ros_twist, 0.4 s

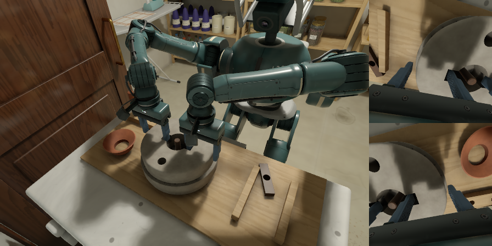R 483 -202 121, 0 -1 -100, 1 -100 1, 75. L 476 -36 119, 0 0 -100, 2 -100 0, 76. Base. Camera 814 160 588, -60 -44 -67, -53 84 -8

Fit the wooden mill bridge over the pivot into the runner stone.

right_twist: {linear: {x: -0.033, y: -0.063, z: 0.142}, angular: {x: 0.00, y: 0.00, z: -0.32}}
right_gripper: {position: 0.044}
left_twist: {linear: {x: -0.033, y: 0.101, z: 0.108}, angular: {x: -0.01, y: 0.00, z: 0.35}}
left_gripper: {position: 0.036}
cmd_vel: {linear: {x: 0.000, y: 0.000}, angular: {z: 0.000}}
